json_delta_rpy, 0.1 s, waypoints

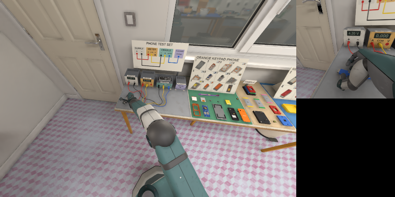R 23 797 12, -50 44 -74, 67 75 0, 18, tips 17 24 107, 17 70 108, 6 44 74. Base. Head 64 52. Camera -27 241 696, 27 55 -79, 90 -44 0

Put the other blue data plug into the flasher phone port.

{"arm": {"position": {"x": 0.8, "y": 1.9, "z": -14.4}, "rotation": {"roll": 0.2, "pitch": -0.1, "yaw": -0.2}, "thumb": {"thumb_x": 0.7, "thumb_y": 0.2, "thumb_z": 0.0}, "middle": {"middle_x": -0.1, "middle_y": 0.1, "middle_z": -0.1}}, "base": {"forward": 0.0, "left": 0.0, "turn_left": -0.1}, "head": {"pan": 0.6, "tilt": 0.0}}
